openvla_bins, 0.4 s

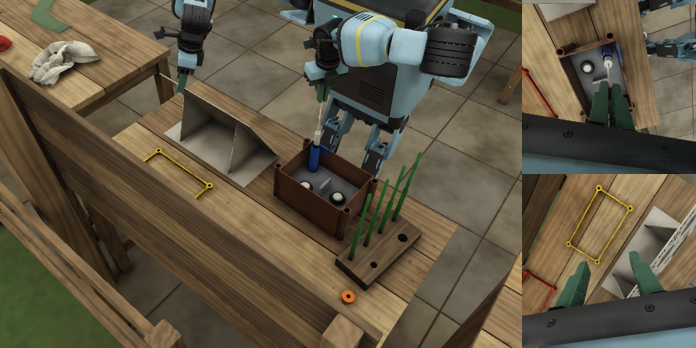R -235 -271 1287, -31 63 71, -8 -76 64, 53. L 177 -222 1266, 0 61 79, 95 -25 20, 4. Base. Camera 1195, 0 -65 -76

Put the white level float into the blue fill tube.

128 128 128 128 128 128 122 128 144 150 128 127 129 0 128 128 128
